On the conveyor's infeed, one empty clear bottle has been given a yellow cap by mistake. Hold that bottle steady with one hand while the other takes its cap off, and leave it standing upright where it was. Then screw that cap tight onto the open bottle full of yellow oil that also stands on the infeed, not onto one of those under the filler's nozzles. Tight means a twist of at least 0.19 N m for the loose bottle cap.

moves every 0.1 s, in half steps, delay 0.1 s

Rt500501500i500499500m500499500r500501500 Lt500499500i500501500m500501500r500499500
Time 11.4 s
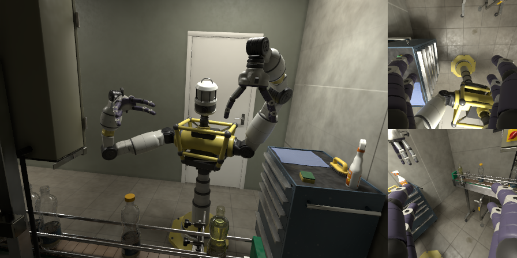C515 R417562562562522425422522442202t529383735i529616735m471616735r471384735e339658642 L577546509500600500401500516201t529617735i529383734m471383734r471617734e646520587

R500498500t500512500i500488500m500488500r500512500 L500498500t500488500i500512500m500512500r500488500
R500494500 L500496500i500512500m500512500r500488500
R500492500t500510499i500489499m500489499r500511499 L500496498t500490500i500511500m500511500r500489500
Rt500506499i500490499m500490499r500510499 Lt500494500i500511500m500511500r500489500
Rt500505500i500489500m500489500r500511500 Lt500495500i500511500m500511500r500489500
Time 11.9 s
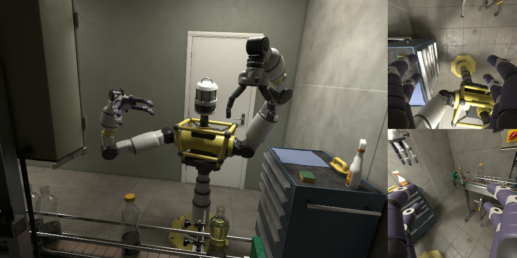C515 R417561562562522425422522442182t529396735i529604735m471604735r471396735e339657642 L577546509500600500401500516183t529605735i529396735m471396735r471604735e645520586

Rt500506500i500488500m500488500r500512500 Lt500494500i500511500m500511500r500489500
Rt500508500i500488500m500488500r500512500 Lt500493500i500511500m500511500r500489500
Rt500508500i500488500m500488500r500512500 Lt500492500i500511500m500511500r500489500
Rt500508500i500488500m500488500r500512500 Lt500492500i500511500m500511500r500489500
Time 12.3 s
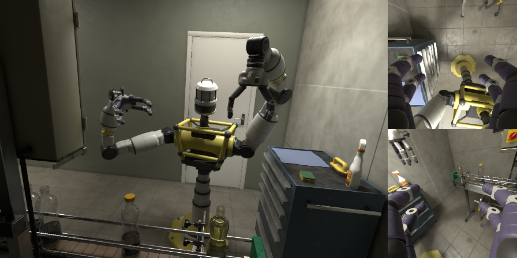C515 R417561562562522425422522442156t529406734i529588734m471588734r471412734e339657642 L577546509500600500401500516158t529595735i529411735m471411735r471589735e645520586

Rt500508500i500488500m500488500r500512500 Lt500492500i500511500m500511500r500489500
R500496500t500509500i500488500m500488500r500512500 L500496502t500491500i500512500m500512500r500488500
R500488502t500510500i500488500m500488500r500512500e491484517 L500486504498500500500t500491500i500512500m500512500r500488500e501486508
R500478502t500510500i500488500m500488500r500512500e486472529 L500474504t500491500i500512500m500512500r500488500e499474512
